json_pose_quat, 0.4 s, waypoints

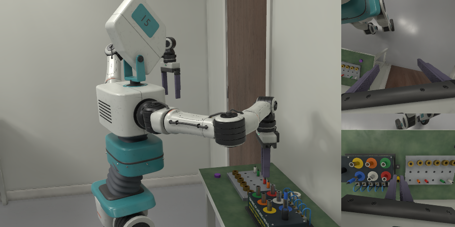R 406 -393 128, 1 0 -100, 50 87 1, 10. L 360 255 343, 0 0 -100, 0 100 0, 128. Base. Camera -417 -1294 652, 43 87 -23, 89 -45 -5
{"right": {"position": [0.406, -0.393, 0.128], "rotation": [0.003, 0.259, 0.966, 0.003], "gripper": 0.010}, "left": {"position": [0.360, 0.255, 0.343], "rotation": [0.000, -0.001, 1.000, -0.001], "gripper": 0.128}, "base": [0.000, 0.000, 0.000]}

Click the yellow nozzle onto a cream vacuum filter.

{"right": {"position": [0.335, -0.488, 0.142], "rotation": [0.001, 0.259, 0.966, 0.000], "gripper": 0.000}, "left": {"rotation": [0.000, -0.001, 1.000, 0.000]}}
